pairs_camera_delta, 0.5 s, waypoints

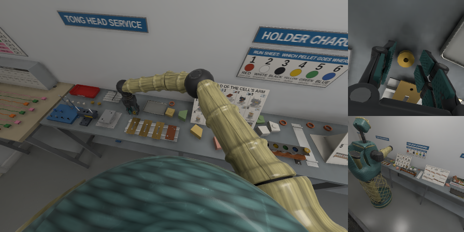R -299 -37 954, 1 59 80, 99 7 -7, 44. Base. Camera 1631, 0 -59 -81

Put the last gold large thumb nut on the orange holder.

position x=+0 y=+4 z=+6 rotation rx=+0.1 ry=+0.0 rz=+0.0 grip=-22 | base forward=+0 left=+0 turn_left=+0.0
